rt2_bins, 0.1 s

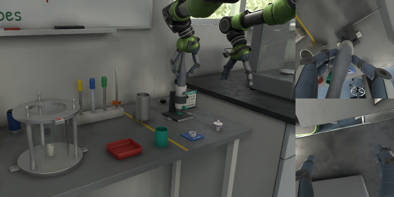R 600 -222 144, 0 0 -100, 100 0 0, 126, tips 0 -75 146, 12 74 147, -12 74 147. L 650 30 184, 5 11 -99, -49 -87 -12, 24, tips 0 20 143, 12 -21 146, -12 -21 146. Base. Camera -256 707 436, 83 -47 -31, -49 -87 3

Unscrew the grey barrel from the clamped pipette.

0 128 128 128 128 128 128 0 128 128 128 128 128 128 128 128 128 128 128 128 125 128 168 237 128 128 128 128 128 128 128 128 128 128 128 128
